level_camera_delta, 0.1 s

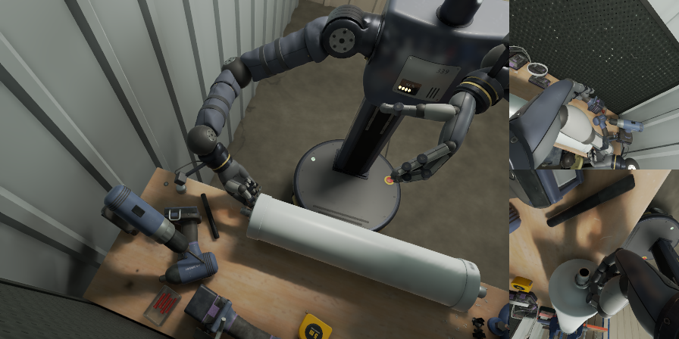R 8 824 314, 74 12 -66, -1 99 17, 0, tips 18 36 106, 19 53 108, 7 44 67, -10 41 59, -22 40 53. L 233 477 301, -95 30 0, -5 -15 99, 96, tips 15 12 123, 21 -106 124, 4 -106 125, -13 -107 122, -28 -104 102. Camera 881, 0 89 46, 100 -1 0

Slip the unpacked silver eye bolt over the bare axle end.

R500500500500500500503t500495501i500505500m500500501r500500500l500500500 L500500500
